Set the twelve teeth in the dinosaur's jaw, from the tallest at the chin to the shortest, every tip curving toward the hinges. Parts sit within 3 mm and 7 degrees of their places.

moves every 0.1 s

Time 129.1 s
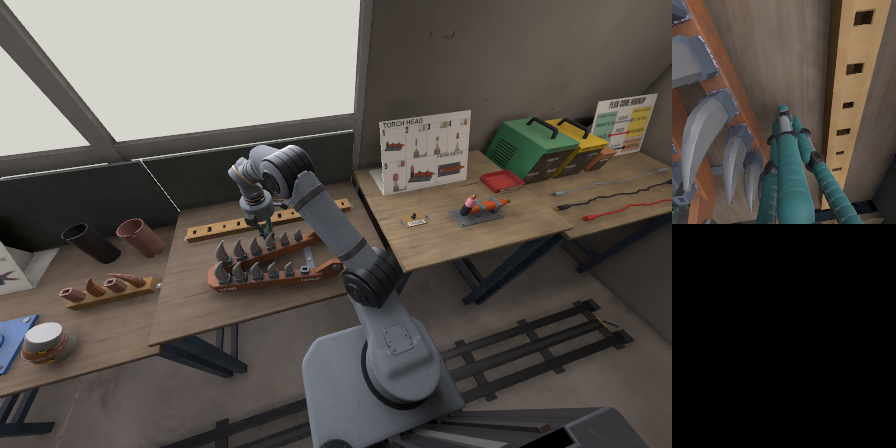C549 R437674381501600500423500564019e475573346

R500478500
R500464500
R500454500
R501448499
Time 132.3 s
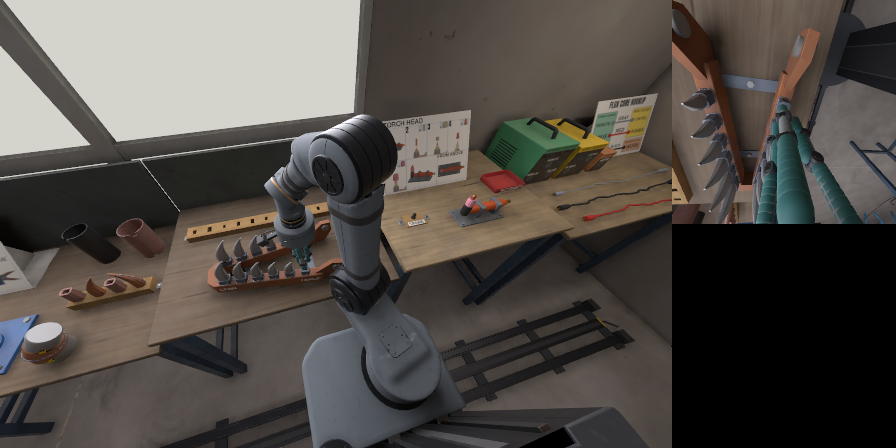C549 R475655341501600498591498459019e505542311

R500499500
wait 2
R500501500
R501503501499500501500
R501504501
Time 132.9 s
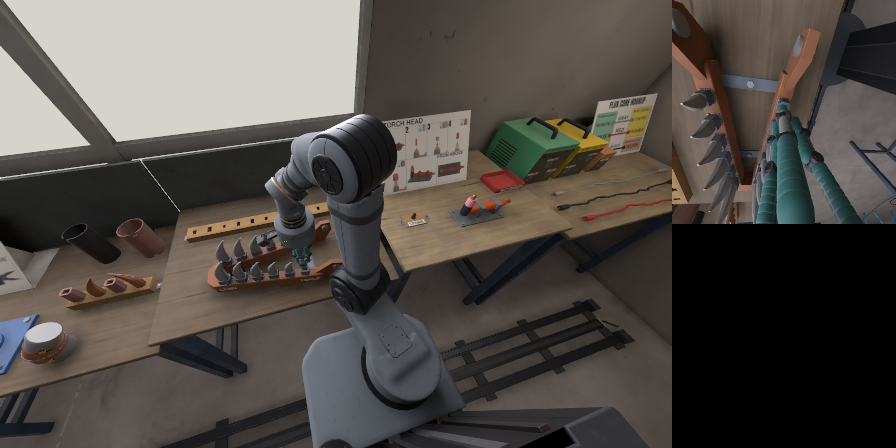C549 R475656342501600498591498459019e505542312

R501505501
R500505500
R500505499
R500506499
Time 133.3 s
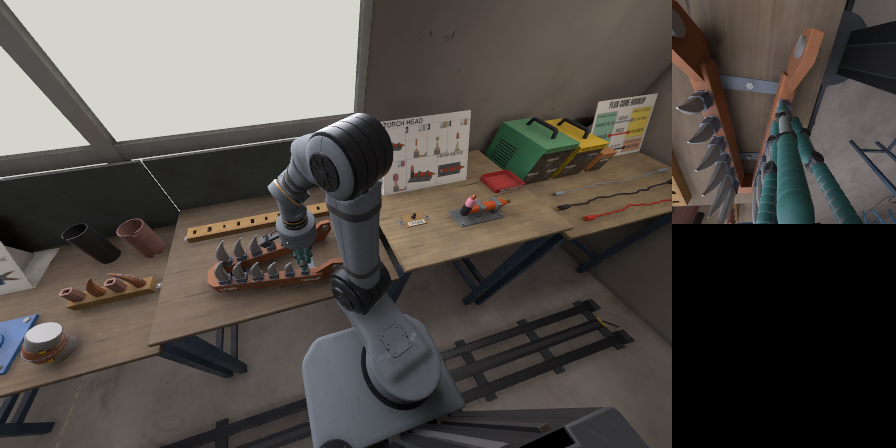C549 R475658342501600497591498459019e504543313

R500506500
R499505500
R500505500
R500505500
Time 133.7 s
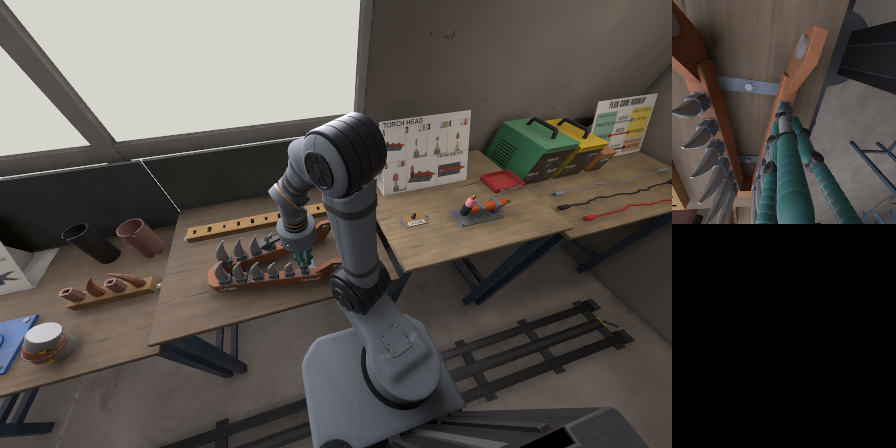C549 R475661342501600497591498459019e502543315

R500504500
hold
hold
R500500500500500500515
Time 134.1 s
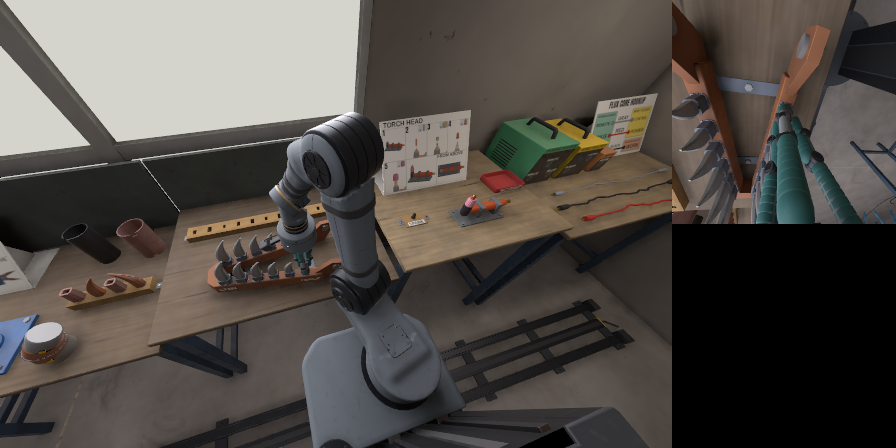C549 R475662342501600497591498459019e502543315

hold
hold
hold
hold
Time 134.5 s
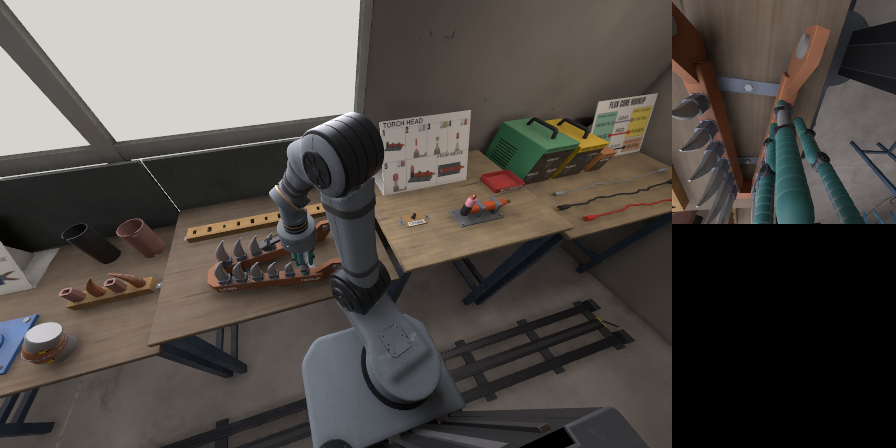C549 R475661342501600497591498459034e502543315

hold
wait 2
R500493500500500500540
R500483500500500500540
R500469500500500500540
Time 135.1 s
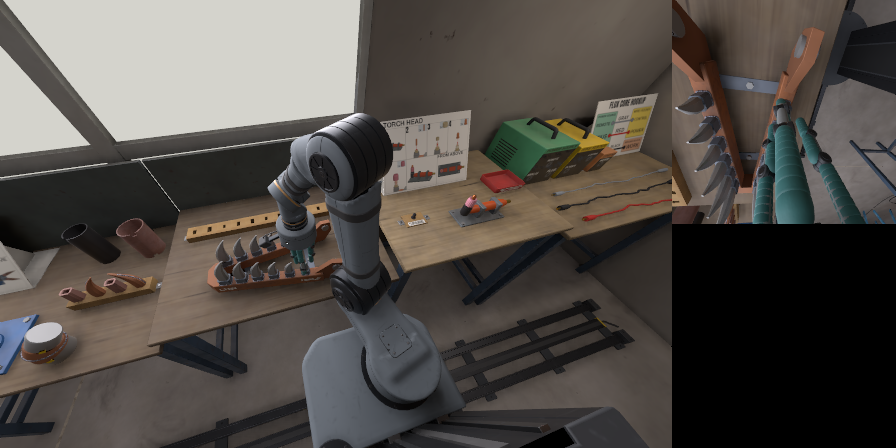C549 R475658342500600497591499459039e504543313

R500459501500500500540
R500454501500500500540
R500454500500500499540
R500458500500500499540
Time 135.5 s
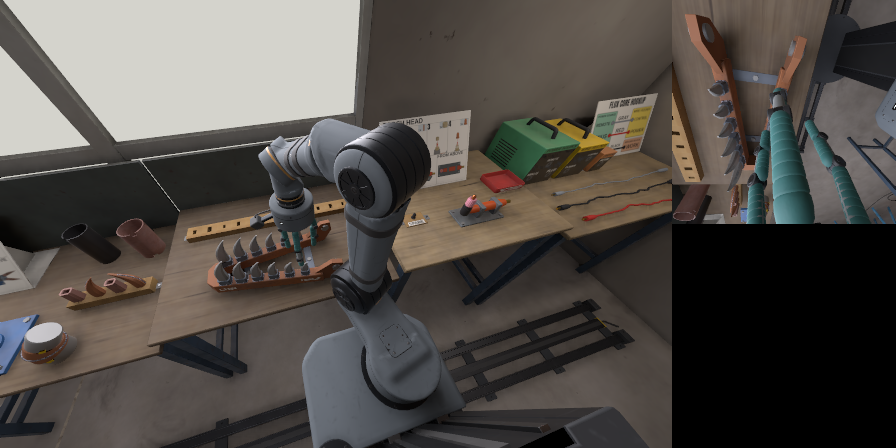C549 R475636342500600498591499459077e513542304

R500465500499500499540
R500475501499500500540
R500485501499500500537
R500493500
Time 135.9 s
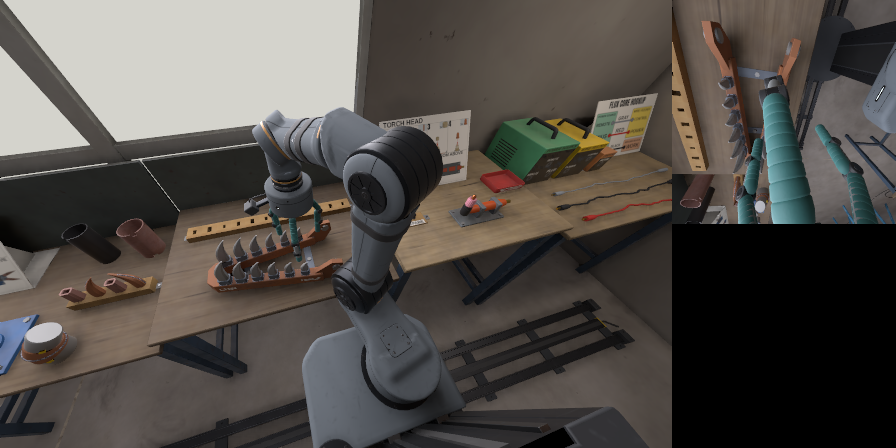C549 R475627342500600498591499459113e516542302

hold
R500500500
hold
hold
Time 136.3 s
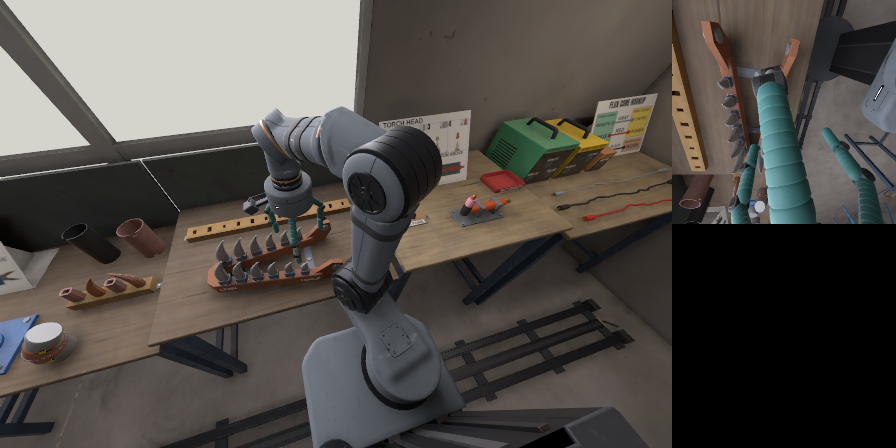C549 R475626342500600497591499459128e516542303

hold
hold
hold
hold
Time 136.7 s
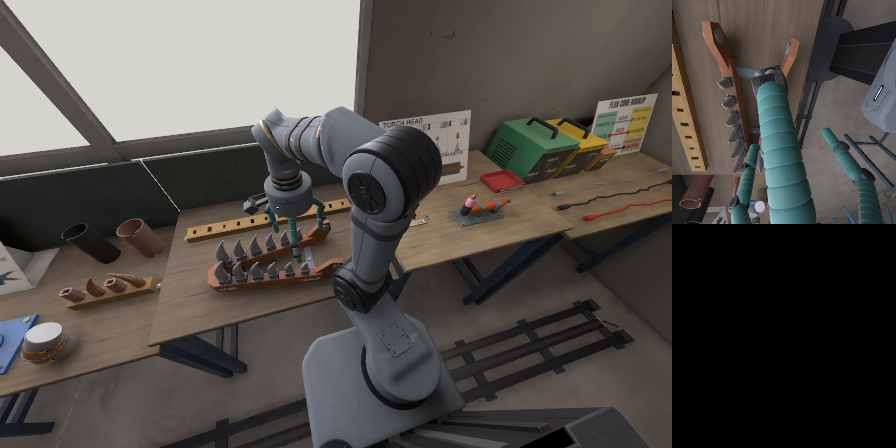C549 R475626342500600497591499459128e516542303

hold
hold
hold
hold
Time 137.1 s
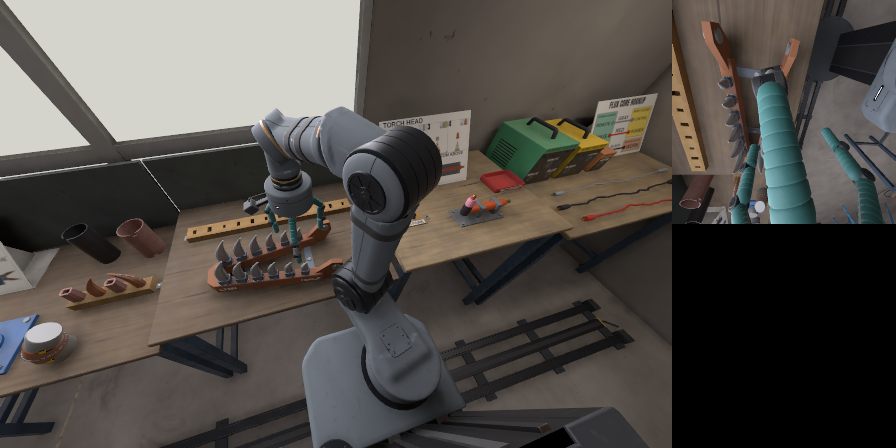C549 R475626342500600497591499459128e516542303

done
